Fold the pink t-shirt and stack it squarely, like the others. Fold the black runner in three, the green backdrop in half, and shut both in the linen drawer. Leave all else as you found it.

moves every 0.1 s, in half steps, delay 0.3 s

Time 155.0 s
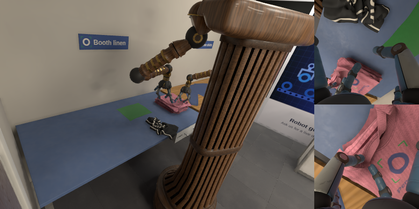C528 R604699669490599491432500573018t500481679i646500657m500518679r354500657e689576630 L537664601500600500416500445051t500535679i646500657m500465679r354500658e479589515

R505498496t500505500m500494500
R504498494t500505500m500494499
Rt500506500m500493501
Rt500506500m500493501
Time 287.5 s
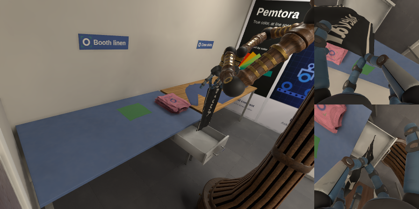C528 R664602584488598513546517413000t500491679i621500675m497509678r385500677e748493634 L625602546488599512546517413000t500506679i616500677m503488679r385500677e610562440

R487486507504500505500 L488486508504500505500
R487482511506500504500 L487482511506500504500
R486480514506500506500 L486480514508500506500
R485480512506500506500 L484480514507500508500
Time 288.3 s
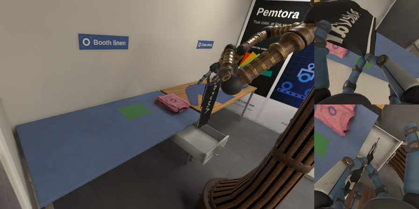C528 R659596588482597518545525414000t500491679i621500675m497509678r385500677e748490634 L620596551482597519544525414000t500506679i616500677m503488679r385500677e607560442

R483480512507500508500 L485480512506500506500
R487482511506500506500 L487482511506500506500
R489484510506500504500 L489484510506500506500
R492488507503500503500 L492488507
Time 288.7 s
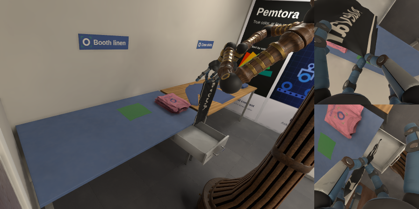C528 R655592592477594524543532416000t500491679i621500675m497508678r385500677e747488635 L615592555478595524543531416000t500506679i616500677m503488679r385500677e605558443

R495490504503500503500 L495492504503500503500
hold
L499496498
hold
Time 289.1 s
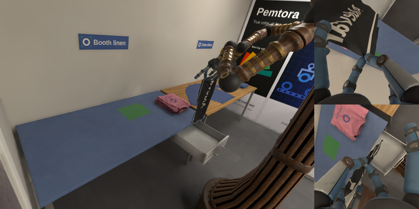C528 R652589594475593527542536417000t500490679i621500675m497508678r385500677e747486635 L613589558475593527542535417000t500506679i616500677m503488679r385500677e604557444

hold
hold
R502500499 L503500497
R502506499e497504499 L503506497e493500505
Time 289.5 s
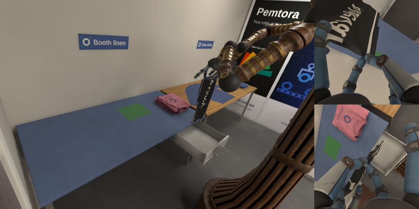C528 R652589594474593527542536417000t500490679i621500675m497508678r385500677e747486635 L612589558474593528542536417000t500506679i616500677m503488679r385500677e604557443

R501514497e496514499 L501514497e493510505
R501524497e497526499 L501526497e498524505
R501534497e498536501 L501536497e499534504
R501544497e497544499 L501544497e501540502
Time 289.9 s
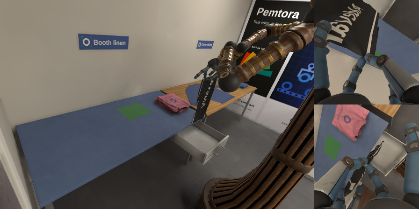C528 R652590595474593527542536417000t500490679i621500675m497508678r385500677e747486635 L613590558474593528542536417000t500506679i616500677m503488679r385500677e603557443

R501548497e497548499 L501548497e503542501
R501546497e497546499 L503546497e501542502
R503540497e498542501 L503540497e499540504
R503538497e500540500 L501538497e498540505
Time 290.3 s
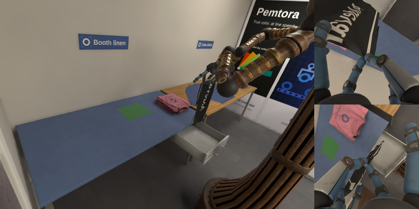C528 R652600595474593527542536417000t500490679i621500675m497508678r385500677e747497635 L612600558474593527542536417000t500506679i616500677m503488679r385500677e604567443

R501538497e498542501 L502538499e498540505
R501540497e497544499 L504540499e499540504
R501538497e497540499 L501538497e499538504
R501540497e498540501 L501540497e499538503
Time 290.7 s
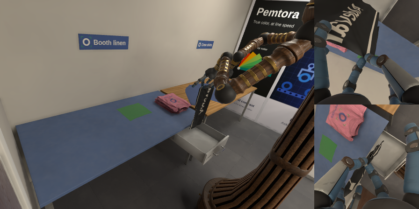C528 R652609595474593527542536417000t500490679i621500675m497508678r385500677e747506635 L612609558474593528542536417000t500506679i616500677m503488679r385500677e604576443

R501538497e498540501 L501538497e498538505
R503538497e500540500 L501538497e499540504
R503538497e500540500 L501538497e499540504
R502540499e498542501 L503540497e499540504
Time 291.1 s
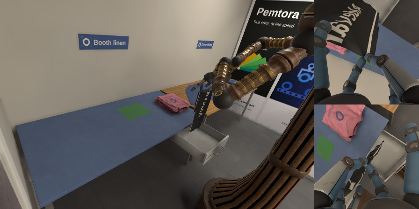C528 R652617595474593527542536417000t500490679i621500675m497508678r385500677e747513634 L613617558474593527542536417000t500506679i616500677m503488679r385500677e604583443

R502538499e498542501 L503538497e498540505
R501538497e498542501 L501538497e498540505
R501540497e497544499 L502542499e499540504
R501540497e497542499 L502540499e499540504
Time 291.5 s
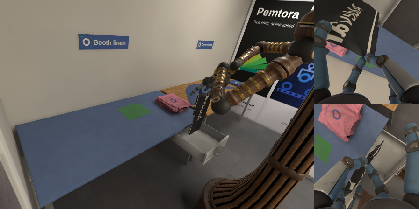C528 R652626595474593527542536417000t500490679i621500675m497508678r385500677e747522635 L613626558474593527542536417000t500506679i616500677m503488679r385500677e604592443

R501538497e498540501 L501536497e499540504
R501534497e498538501 L501534497e498538505
R501528497e500534500 L501530497e496536506
R502520499e500524500 L501520497e494528508
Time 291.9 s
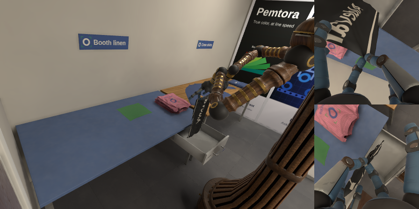C528 R652635595474593527542536417000t500490679i621500675m497508678r385500677e747531635 L613635558474593528542536417000t500506679i616500677m503488679r385500677e604601443

R502510499 L501508497
hold
hold
hold
